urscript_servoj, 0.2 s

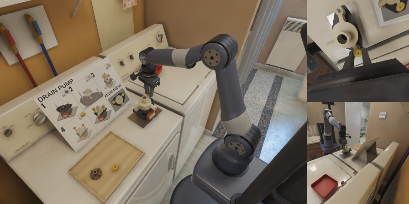R joints -2 35 72 0 73 94, 557 13 118, 0 0 -100, 100 -5 0, 24. Torso joints 511. Camera 42 553 757, 49 -54 -69, -75 -67 0
servoj([-0.0271, 0.6063, 1.2621, -0.0048, 1.2682, 1.6456])
rq_move(199)
set_torso([0.511])

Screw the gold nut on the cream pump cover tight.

servoj([-0.0265, 0.6074, 1.2595, -0.0051, 1.2708, 1.6534])
rq_move(166)
